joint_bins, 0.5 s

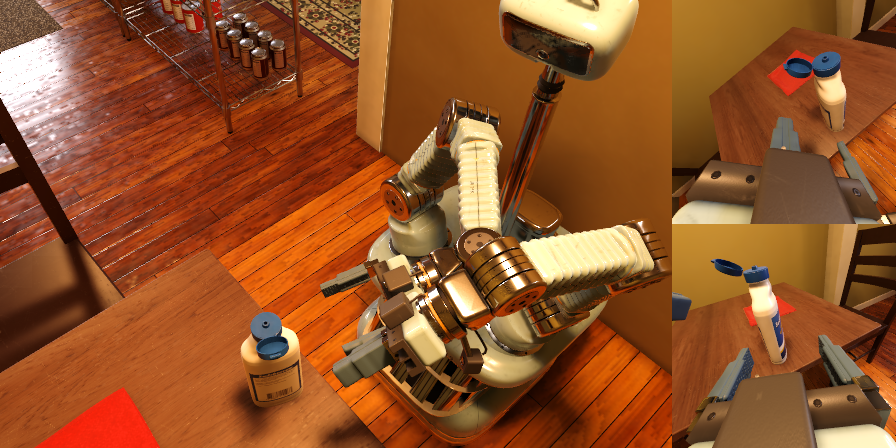R joints -87 40 -46 77 -62 66 84, 527 77 120, 90 -37 -24, -38 -93 2, 94. L joints -15 8 5 66 -14 52 -45, 600 173 196, 81 -30 -50, -56 -64 -52, 0. Torso joints 136. Camera 820 410 871, -41 -49 -77, -76 65 0

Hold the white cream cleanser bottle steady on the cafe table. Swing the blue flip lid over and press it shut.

129 143 125 120 121 128 140 255 135 130 131 128 145 114 103 1 128
